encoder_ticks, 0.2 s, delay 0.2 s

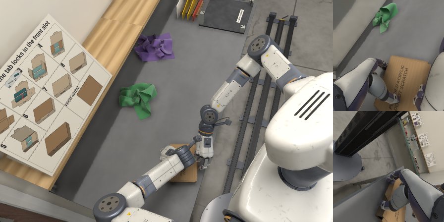R joints 68 44 -117 108 -67 29 71, 330 -73 24, 21 32 -92, -73 68 6, 59, tips 14 10 125, 23 85 125, 7 85 125, -10 40 66, -22 39 60. L joints 70 19 -115 108 31 -73 104, 412 4 32, -17 2 -99, -98 9 17, 89, tips 15 5 124, 24 -100 125, 7 -98 125, -10 -40 66, -21 -40 59. Torso joints 809. Base. Camera 136 263 1132, 37 -35 -86, -79 -61 -9
2823,2553,712,3282,1282,2375,2851,59,14,10,125,23,85,125,7,85,125,-10,40,66,-22,39,60,2841,2264,744,3280,2404,1218,3227,89,15,5,124,24,-100,125,7,-98,125,-10,-40,66,-21,-40,59,809,0,0,2048

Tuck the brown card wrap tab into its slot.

2859,2541,655,3306,1202,2277,2990,66,7,4,124,23,85,125,5,85,126,-10,40,67,-21,39,60,2840,2264,741,3281,2401,1224,3223,74,13,2,125,26,-88,127,7,-98,125,-10,-40,66,-21,-40,59,809,0,0,2048
